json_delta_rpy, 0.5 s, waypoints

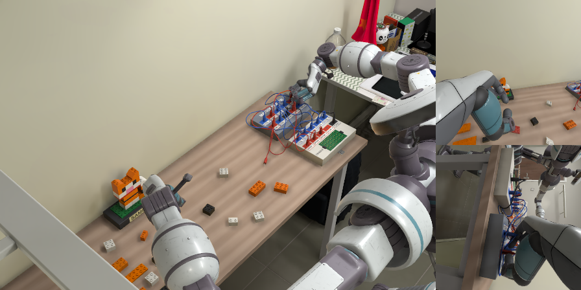R 817 -451 59, 57 65 -51, -71 70 10, 6, tips 24 39 133, 26 77 135, 9 54 93. L 638 399 277, 0 -58 -82, -100 0 0, 6, tips 24 -40 133, 26 -77 135, 9 -55 93. Camera -244 1157 1560, 50 -54 -68, -74 -67 -1

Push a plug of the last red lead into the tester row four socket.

{"right": {"position": {"x": 3.1, "y": 1.1, "z": 6.7}, "rotation": {"roll": 0.0, "pitch": 0.0, "yaw": 0.1}, "grip": 0.02, "thumb": {"thumb_x": 0.0, "thumb_y": 2.9, "thumb_z": -0.5}, "index": {"index_x": 0.0, "index_y": -2.0, "index_z": -0.5}, "middle": {"middle_x": 0.0, "middle_y": 0.0, "middle_z": -1.4}}, "left": {"position": {"x": 0.1, "y": -0.2, "z": -0.2}, "thumb": {"thumb_x": 0.1, "thumb_y": 0.8, "thumb_z": 0.1}, "index": {"index_x": -0.2, "index_y": 0.2, "index_z": -0.1}, "middle": {"middle_x": 0.0, "middle_y": 0.0, "middle_z": 0.1}}}
